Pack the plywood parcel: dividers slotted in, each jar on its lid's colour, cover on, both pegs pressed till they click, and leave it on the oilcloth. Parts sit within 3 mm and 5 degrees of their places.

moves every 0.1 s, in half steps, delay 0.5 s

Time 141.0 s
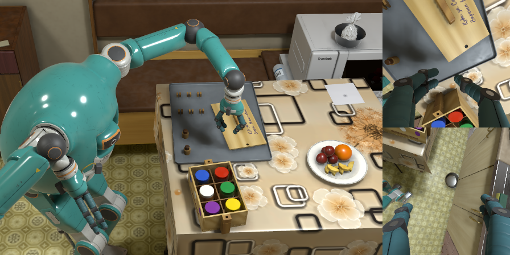C545 R444796457536592486536473411126t500425646i512574647m488574647e370784432 L552847599501600499594498465029t500524646i512478646m488478646e510783664

L523536564502464499500
L511554537500468500500
L504560512500474500500e503512498
L501550502500484500500
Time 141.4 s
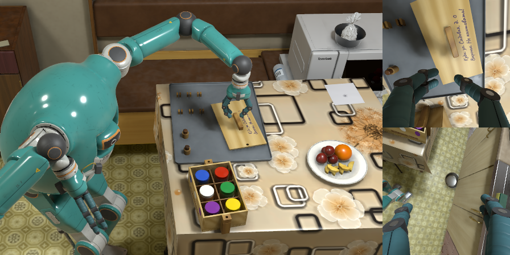C545 R444796457536592486536473411126t500425646i512574647m488574647e370784432 L560847622501600500600499497029t500524646i512478646m488478646e504781672

L502534499
L499520498
hold
hold
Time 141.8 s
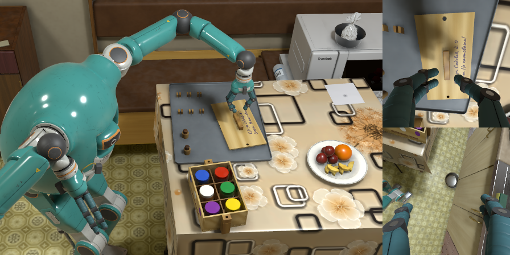C545 R444796457536592486536473411126t500425646i512574647m488574647e370783432 L563856631501600500598500520029t500524646i512478646m488478646e503784673

hold
hold
L500510500
L501520502
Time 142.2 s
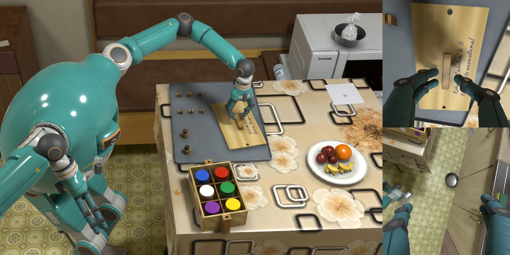C545 R444796457536592486536473411126t500425646i512574647m488574647e370783432 L563862631501600500597499524029t500524646i512478646m488478646e503785673

L500524500
L500522500
L500520500
L500518500
hold
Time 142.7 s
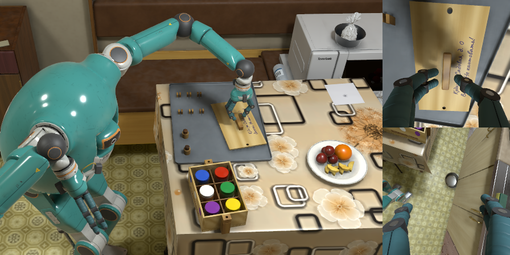C545 R444796457536592486536473411126t500425646i512574647m488574647e370783432 L563865631501600500597499524029t500524646i512478646m488478646e504786672

L500504500
Lt500496500i500503500m500504500
Lt500495500i500504500m500505500
Lt500495500
